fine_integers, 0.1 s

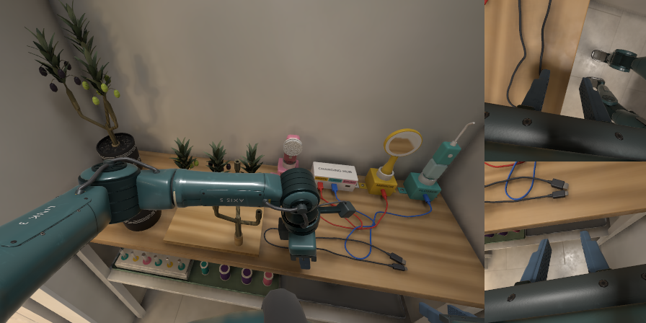R 304 -335 72, 61 4 -79, 6 -100 -1, 42. L 385 -90 73, 0 -22 -97, -100 1 -1, 42. Base. Head 8 42. Camera 112 12 579, 73 11 -67, 14 -99 0
30423,-33545,7228,-29463,-839,-10155,4167,38539,-8955,7267,20909,-21180,2420,4248,0,0,0,1434,7347

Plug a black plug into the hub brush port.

32289,-34155,7318,-30608,2748,-8326,4167,33618,-6459,6848,21411,-20042,3129,4248,-3,-5,0,1426,7345
